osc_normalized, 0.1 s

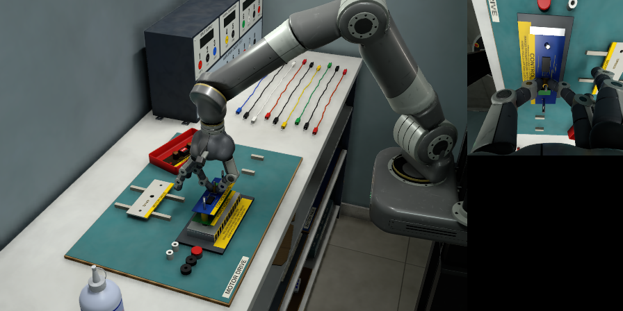R 574 115 130, 0 0 -100, 100 -9 0, 6, tips 0 -15 176, 30 95 176, 0 14 178, -30 95 176. Base. Camera 207 1214 992, 23 -80 -55, -96 -27 -1

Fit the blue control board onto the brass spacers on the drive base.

[0.000, 0.000, 0.000, 0.000, 0.000, 0.000, 0.91, 0.000, -0.007, 0.001, 0.000, 0.000, 0.000, 0.000, 0.013, 0.000, 0.000, 0.000, 0.000, 0.000, 0.000, 0.000]
